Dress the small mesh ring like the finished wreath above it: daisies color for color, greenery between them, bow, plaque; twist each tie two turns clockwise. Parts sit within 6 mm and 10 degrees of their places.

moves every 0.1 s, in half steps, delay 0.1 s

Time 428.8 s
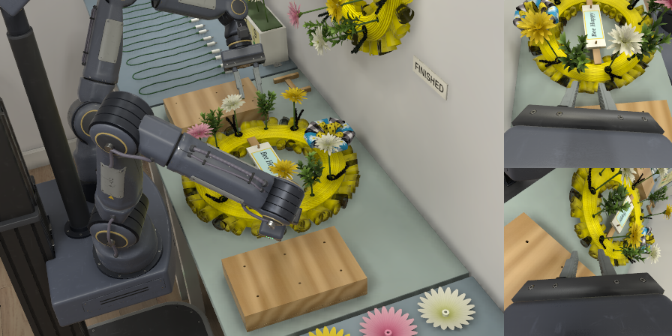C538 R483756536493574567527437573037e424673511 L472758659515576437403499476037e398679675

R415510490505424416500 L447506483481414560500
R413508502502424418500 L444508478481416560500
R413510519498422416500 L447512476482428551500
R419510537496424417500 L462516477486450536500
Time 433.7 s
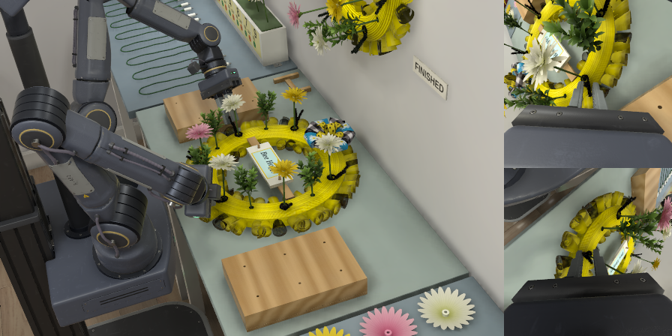C538 R449768572514573567522432570019e388670516 L459768647523575438429557542016e385676676

R499498498516584576500 L497500499527582433500
R499498498516584576500 L499500498527582433500
R499498498516584576500 L500500500525582431500
R500498500516582576500 L498498501525580431500
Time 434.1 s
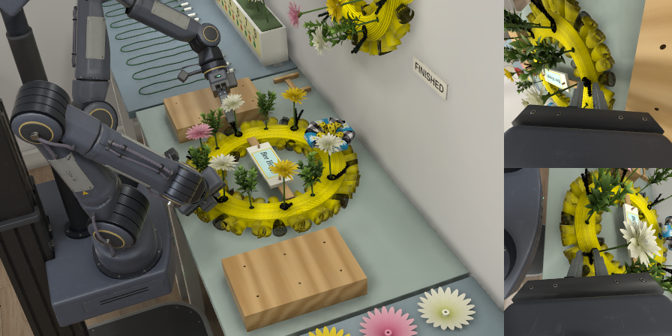C538 R449768572515573567588459525019e387669520 L459768647523575438502564577016e383677678

R500500500518582575500 L498498501527580433500
R499500498516584576500 L499500498525582431500
R497500499516582576500 L499500498525582431500
R497498499516584576500 L499500498527582430500
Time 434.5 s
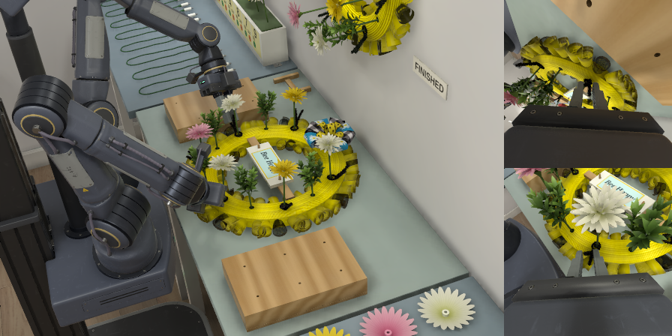C538 R449768571514573567592515464019e388668523 L459768647524574437572530562016e382679681

R497498499516582576500 L499498498527580433500
R497500499516584576500 L497498499527582433500
R499500498515582575500e504494527 L498498501527580433500
R499498498515580575500 L499498498525578434500
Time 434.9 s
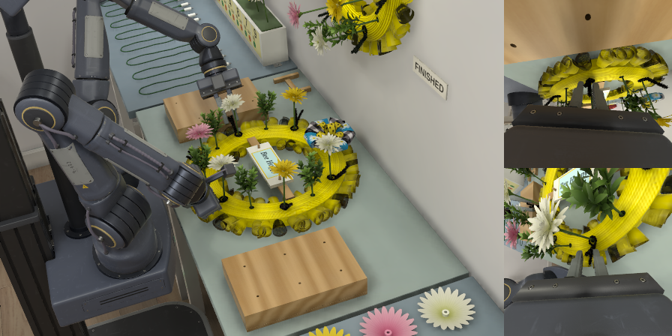C538 R449768572514573567533560427019e388667527 L459768647523575438597476508016e381681684

R500498500515582575500 L499500498524580432500
R498500501515578570518 L499500498523576435520e489524530
R499498498510552546500 L499498498516550457500
R499498498505520518500 L497498499506520484500
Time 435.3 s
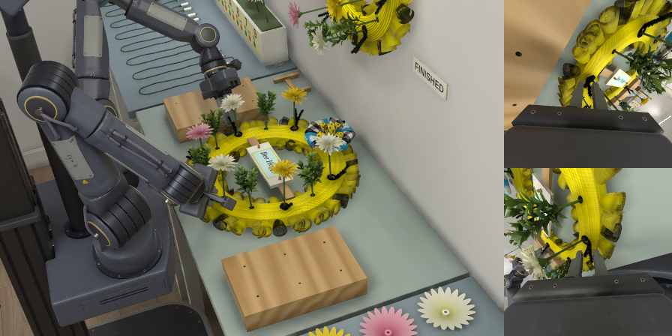C538 R449768572515573567454565439019e389666533 L460768647524574437562439450016e379684689

hold
hold
hold
hold
hold
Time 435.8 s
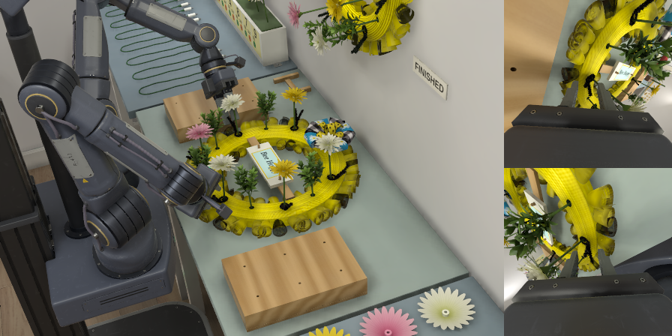C538 R449768572515573567443562445037e389666533 L459768647523574437552436444036e378685690

R498496494493464466500 L498496501489464530500
R499494491486426434500 L498492504479428561500
R498494494482414422500 L497492502474414571500
R498498497484414421500e496502483 L497496499474414571500
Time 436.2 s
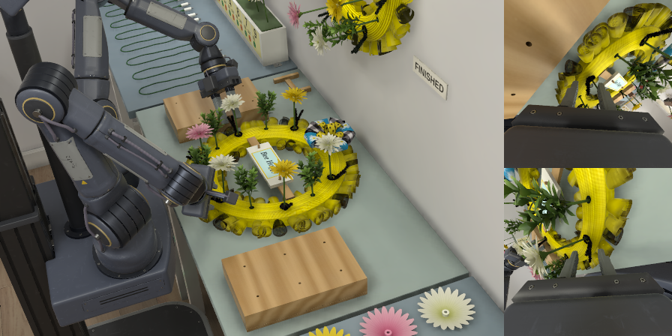C538 R449767571514573567487568428037e388667531 L459767648523575438583452473036e379683688

R497498499484414421500 L497500499471414571500
R499500498483414419500 L499500498471414571500
R499500498483414419500 L499498498474416571500
R499498498484414421500 L499498498474416571500
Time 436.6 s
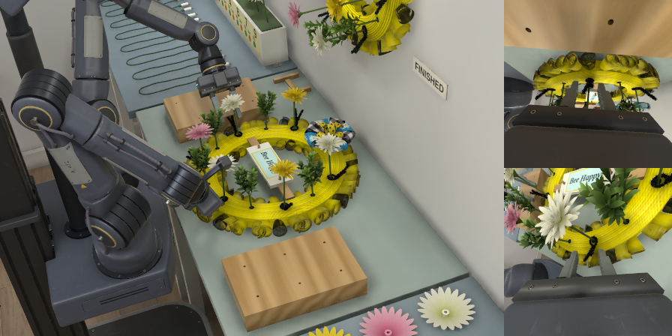C538 R449767571514573567568542440037e387667527 L459767648524574437592503539036e380680683

R500498500484414421500 L499500498472414573500
R500500500484414421500 L497500499473414570500
R499500498484414421500 L500498500473416570500
R499498498483414419500 L499498498472414573500
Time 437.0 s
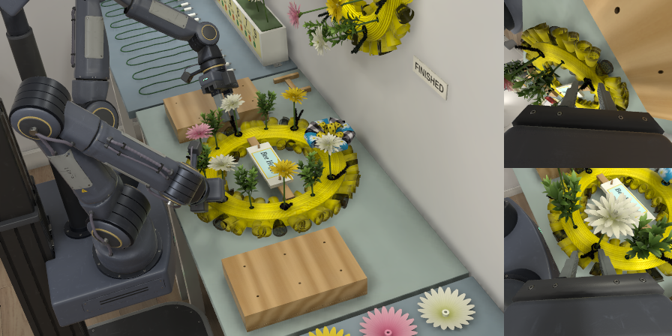C538 R449767571514573567599484496037e387668522 L459767648524575438536553577036e382678680

R497498499484414421500 L499500498472414573500
R497500499482414422500 L497500499473416570500
R500500500482416422500e502502489 L497498499473416570500
R499500498484416421500 L497498499473416570500
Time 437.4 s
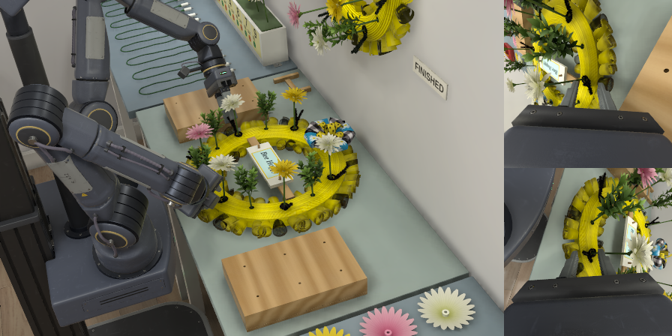C538 R449767571514573567556438556037e386670518 L459767648524574438455565561036e383677677

R497500499484414421500 L500500500474414571500
R497498499484412421500 L500500500472414573500
R499498498484414421500 L499498498471414571500
R499500498483414419500 L499498498472412573500
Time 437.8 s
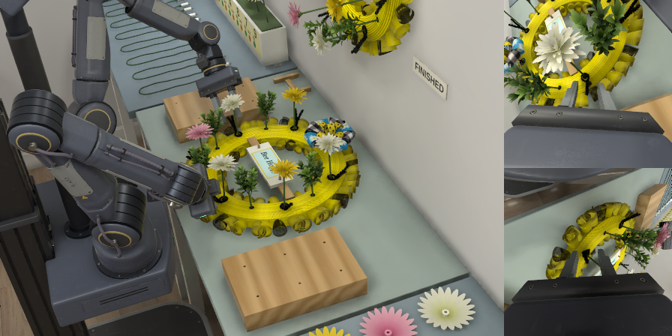C538 R449767571514573567473437573037e387670514 L459767648524575438405532503036e384675675

R497500499483414419500 L497498499472414573500
R497498499483412419500 L497498499472414573500
R500498500483414419500 L499500498473414570500
R500500500483414419500 L500500500474414571500
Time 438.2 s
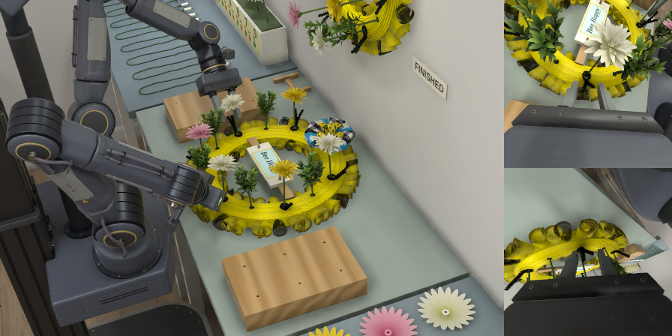C538 R449767571514573567409483537037e386672510 L459767647523575438422476442036e386674672

R499500498484414421500 L498498501472414573500
R499500498484416421500 L499498498473414570500
R499502503484416421500 L499502496473414570500
R499506506484422428482e513504486 L501506494475422566480
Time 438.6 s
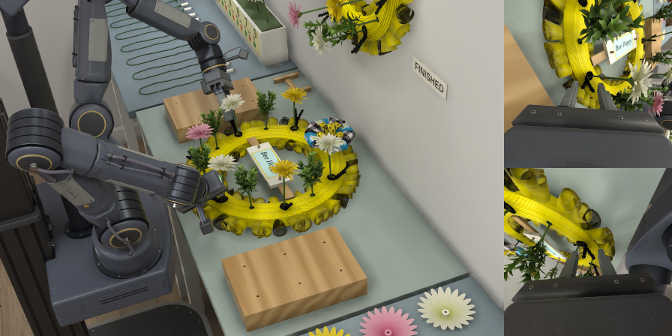C538 R449767571514573567413541474037e387674505 L459767647524575438494437422036e387673670

R501504504490450454500 L499506496484450543500
R498500501496482483500 L499500498
hold
L497498499500500500500
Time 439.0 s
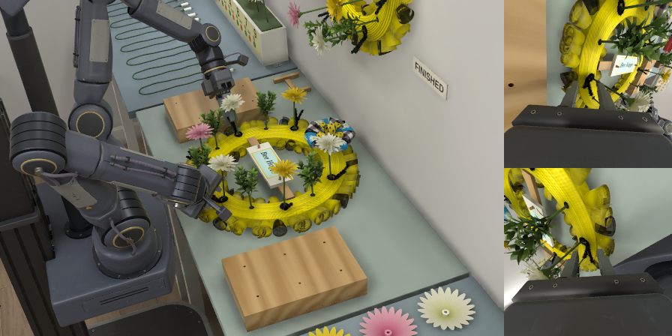C538 R449768571514573567439560448028e388675503 L459768647523575438533434433033e388673668

hold
hold
hold
L500500500
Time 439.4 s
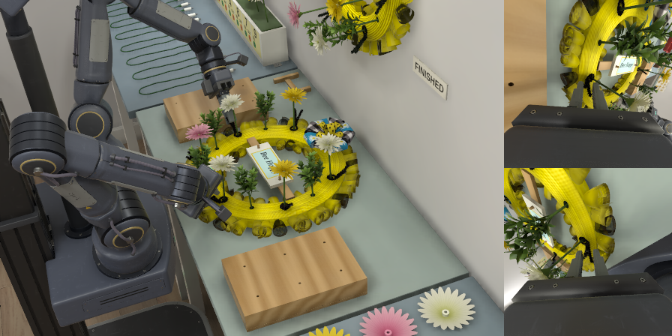C538 R449768571514573567439560448019e388675504 L459768647523575438533434433016e388673668

R500500500504518517500 L499500498506518484500
R499500498511552548500 L497498499517552454500
R499498498515578570500 L496498498526576436500
R499498498515584577500 L497500499527584430500
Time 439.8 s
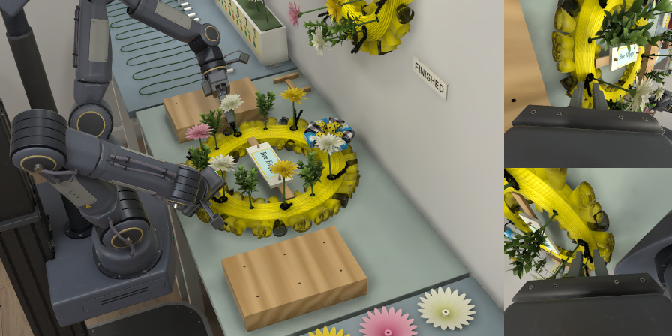C538 R449768571514573567416544469019e388674505 L459768647524574438500436423016e388673669

R499500498516586579500 L497500499528586427500
R500500500517588581500 L498500501528586427500
R499498498516586579500 L499498498527584430500
R497498499517586581500 L499498498529586429500
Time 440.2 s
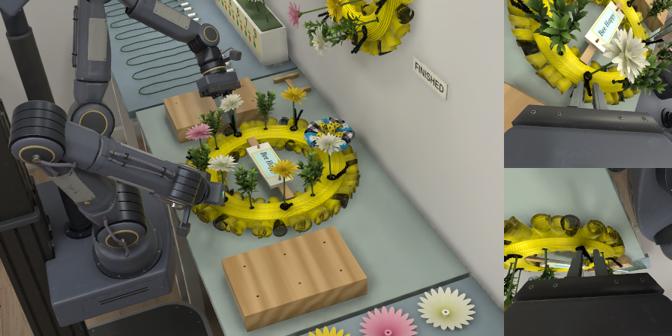C538 R449768571514573567407487534019e388672509 L459768647524575438426472438017e386674671

R497500499518584578500 L500498500529586429500
R497500499516586579500 L498500501528586427500
R498500501516586579500 L499500498526584429500
R498498501518584578500 L499498498527584430500
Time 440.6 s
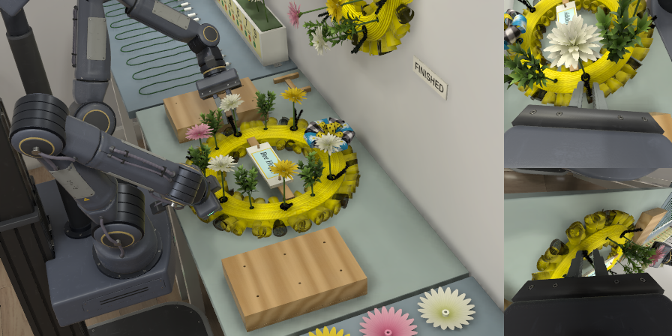C538 R449768571514573567466440573019e388671512 L459768647524574438404528496016e385675674

R499498498517586581500 L499498498529588429500
R499498498517586581500 L499498498529586429500
R499498498516586579500 L497500499526586429500
R499498498516588579500 L497498499528588427500e492508520
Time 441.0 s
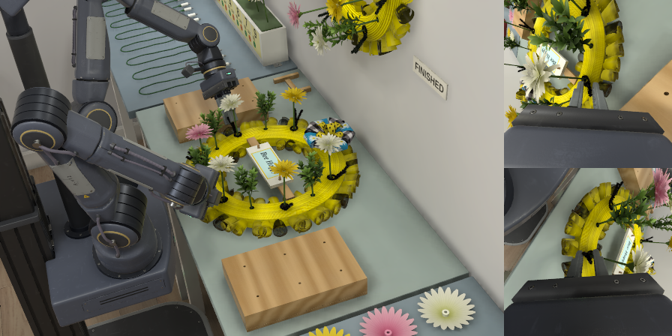C538 R449768571514573567551437558019e388670515 L459768646524575438448564557017e384676676

R500500500516586579500 L499498498528586427500
R500500500518586578500e503494522 L500500500529584429500
R499498498516586579500 L500500500529584429500
R499498498516586579500 L497498499527584430500
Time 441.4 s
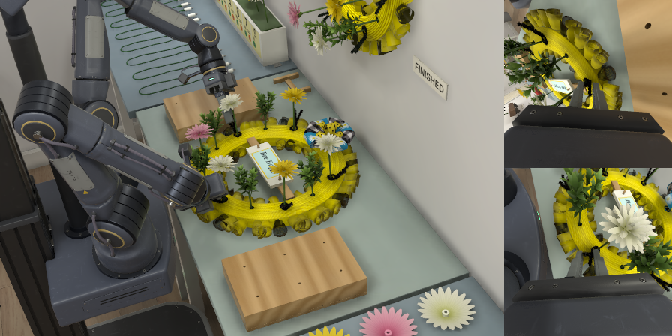C538 R449768571514573567598480501019e389669519 L459768646524575438529556578017e382678680

R499500498517588581500 L497498499528588427500
R497500499518584578500 L499500498527584430500
R497500499518584578500 L500500500529584429500
R497498499516586579500 L499498498529584429500
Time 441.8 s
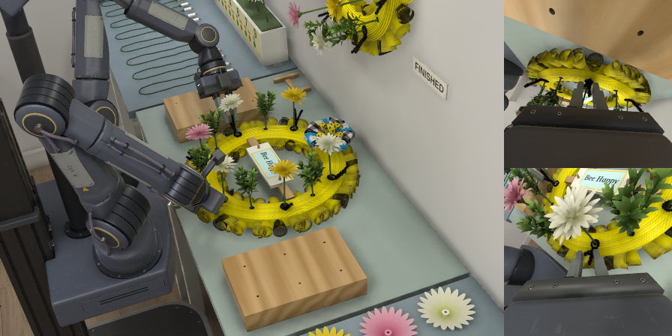C538 R449768571514572568573539444019e389668523 L459768646524575438589509544017e381680683

R497498499514586580500 L499498498528586427500
R498498501516586579500 L497498499528588427500
R500500500513568561518 L500500500522568444520
R499500498506532530500 L499500498511532473500
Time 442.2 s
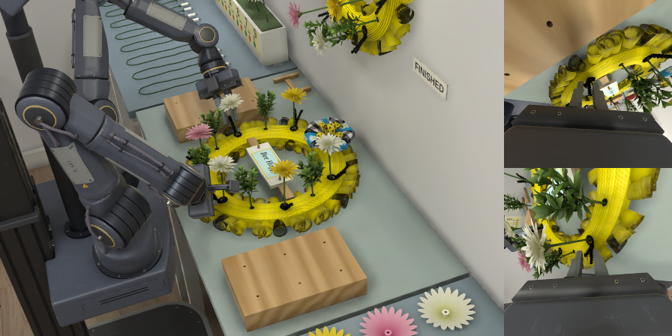C538 R449768571514573567496568427019e389667527 L459768647524575438588456481016e379682687

R499500498501508509500
hold
R499498498
hold
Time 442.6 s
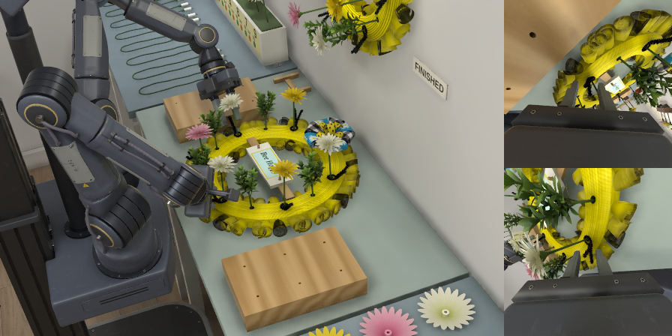C538 R449768571514573567484568429036e389667527 L459768646524575438583451473037e379683688

hold
hold
R498498497496480481500 L498496501493482515500
R498494494490448451500 L498492504484448543500
R497494492487424429500 L496492505477424562500
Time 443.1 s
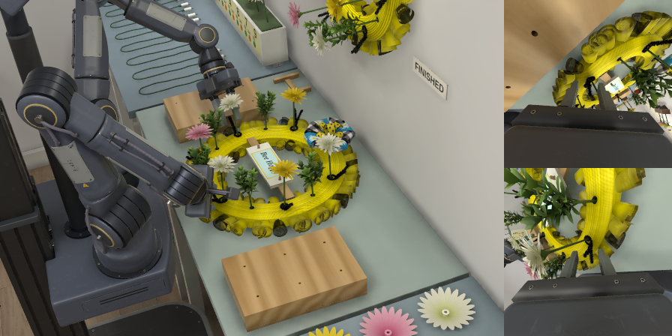C538 R449768571514573567492568427037e389667527 L459768647524574438586454478037e379683687

R497496495484416421500 L498496501473418567500
R499498498484416421500e496502488 L499498498473420567500
R500498500483412419500 L497498499473416570500
R500500500484414421500 L497498499473416570500
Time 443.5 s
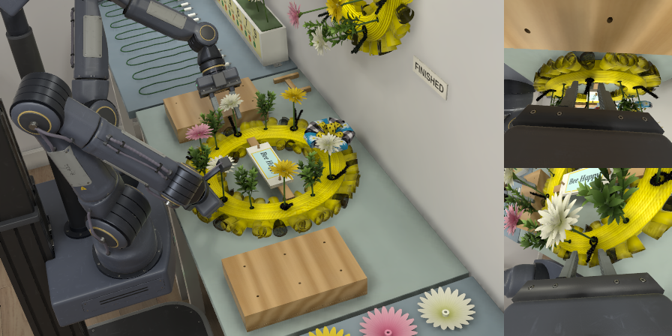C538 R449767570514573567567543439037e387668525 L459767647524575438593501537037e380680683

R497500499485416423500 L499500498473420567500
R497500499484416421500 L500500500473420567500
R499500498482416422500 L499498498473418567500
R499500498482414422500 L499498498473418570500
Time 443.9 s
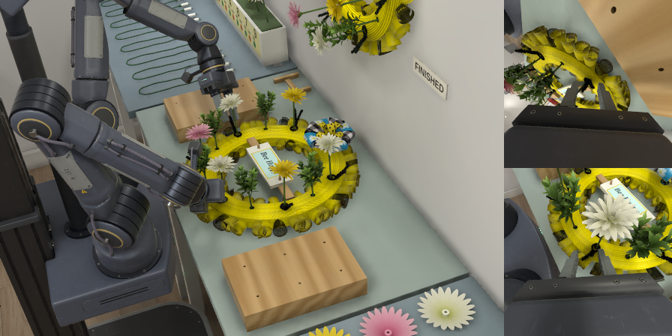C538 R449767570514572567599485495037e387669520 L459767647524574438541550576037e381678680

R499498498484414421500 L499498498473418570500
R498500501484414421500 L499502498473416570500
R499504506485416423500 L499504496473418567500
R499506506488434440482 L501504494480436553480
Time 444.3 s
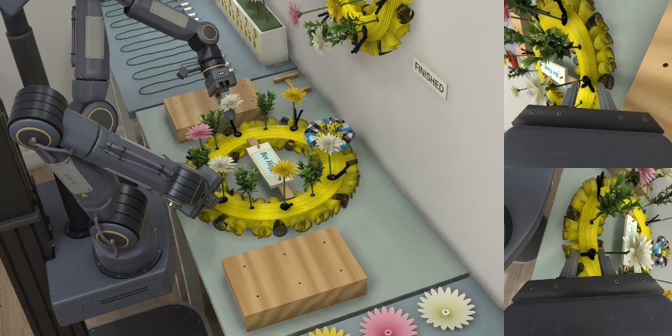C538 R449767570514573567558439554037e387670516 L459767647524575438462566565037e383676677

R501502502493468469500 L499502496489468527500
R499500498499492491500
L497500499
L499500498500502500497
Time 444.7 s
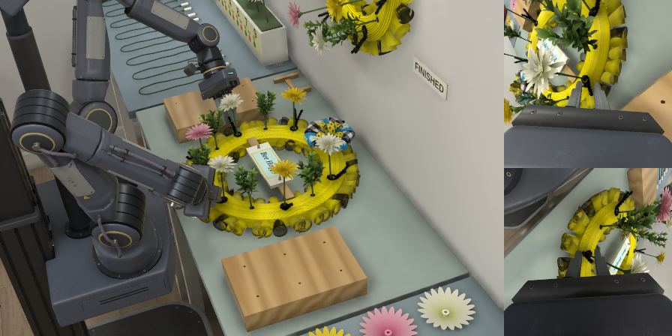C538 R449768571514573567521431570019e388670514 L459768647524574438430558542017e384676676

hold
R498498501504518517492 L500498500507520483497
R497498499509548545500 L498498501517552454500
R499498498513570564500 L497498499526576436500
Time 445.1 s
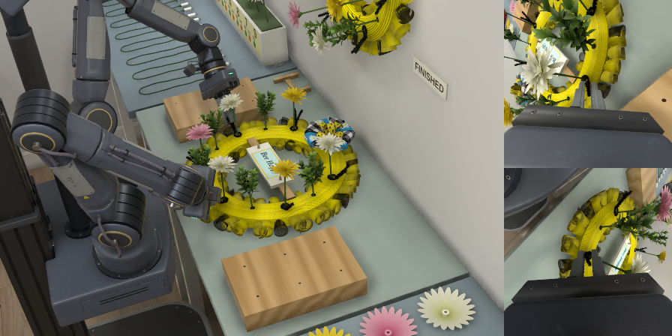C538 R449768571514573567528432568011e388670514 L459768646524575438436560548011e384676677

R500500500514578573500 L497500499529586429500
R498500501512560555500 L499498498521566446500
R500498500507530527500 L498500501511532473500
R499498498
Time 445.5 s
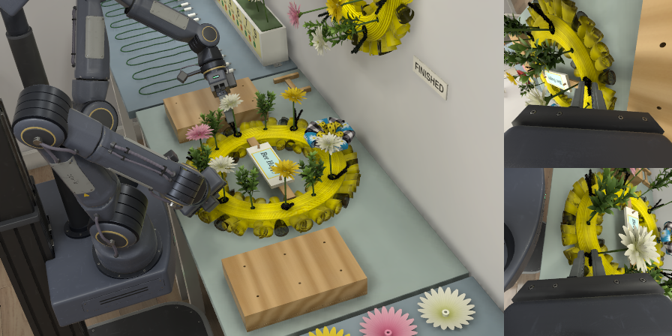C538 R449768571514573567582454534014e388669517 L459768646524575438501564577014e383677679

hold
hold
R499498498500500500514 L497500499500500500514
hold
hold
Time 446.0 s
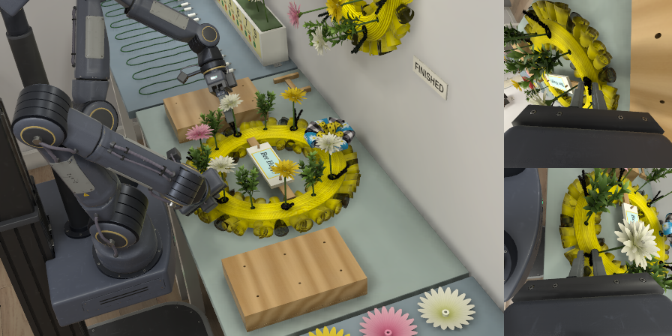C538 R449768571514573567584456531014e388669517 L459768646524574438507563577014e383677679

hold
hold
hold
R498494494 L496494505
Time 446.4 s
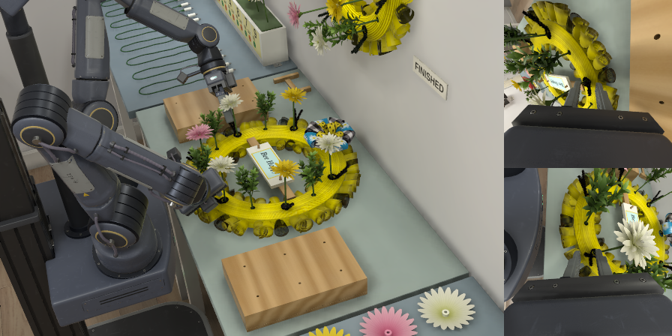C538 R449768571514573567584456530029e388669517 L459768646524574438507563578028e383677679

R495486486 L494484512
R493476476e457502525 L489472522
R490466465e447504532 L484462533
R488466458 L479458544
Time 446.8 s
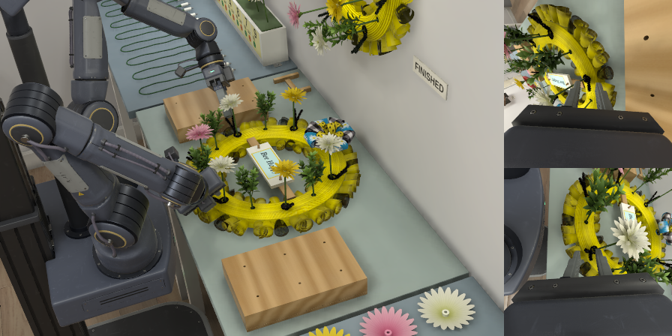C538 R448764567514573567584456530029e383670519 L458764650524574438507563578028e380677678

R488474455500500500500 L475460549
R488486458 L475466549
R489494464 L478474545
R492500474 L481484533
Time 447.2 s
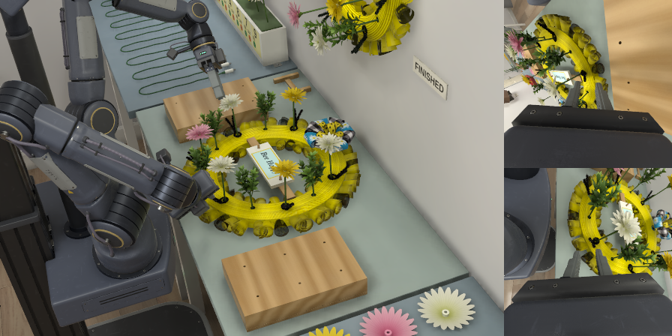C538 R446759558514573567584456530029e375671525 L453756661524574438507563578028e374675675

R495502486 L488492518
R497502492 L496496508
hold
hold
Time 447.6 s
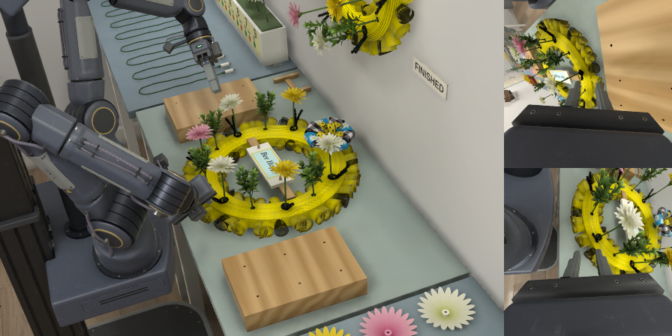C538 R445760555514573567584456530029e374671526 L451755665524574438507563578028e373674674

hold
hold
hold
hold
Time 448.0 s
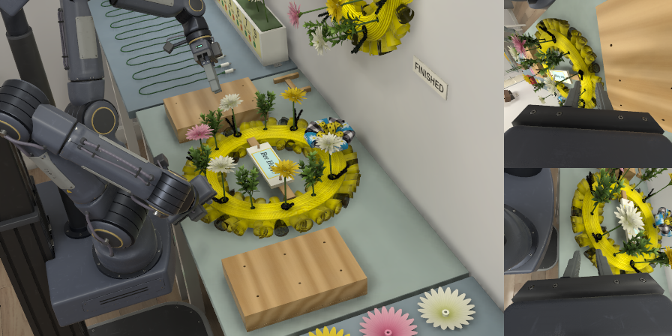C538 R445760555514573567584456530029e375671526 L451755665524574438507563578028e373674674

hold
hold
hold
hold
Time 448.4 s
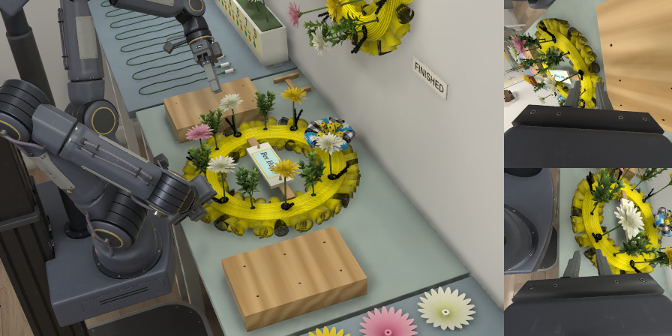C538 R445760555514573567584456530029e375671526 L451755665524574438507563578028e373674674

done
